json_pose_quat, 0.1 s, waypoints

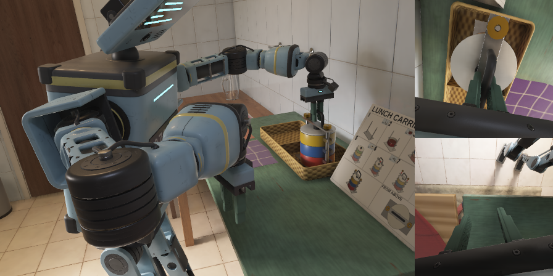R 297 -226 1067, -1 -1 -100, -58 81 0, 45. L 543 418 1054, 2 0 -100, -93 -36 -1, 11. Base. Camera 398 -837 1482, -21 91 -36, 98 18 -11
{"right": {"position": [0.297, -0.226, 1.067], "rotation": [0.008, 0.305, -0.952, 0.001], "gripper": 0.045}, "left": {"position": [0.543, 0.418, 1.054], "rotation": [0.004, -0.826, 0.564, -0.007], "gripper": 0.011}, "base": [0.000, 0.000, 0.000]}

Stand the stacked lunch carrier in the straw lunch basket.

{"right": {"position": [0.297, -0.227, 1.068], "rotation": [0.004, 0.304, -0.953, 0.001]}, "left": {"position": [0.543, 0.418, 1.060], "rotation": [0.007, -0.823, 0.568, -0.005], "gripper": 0.000}}
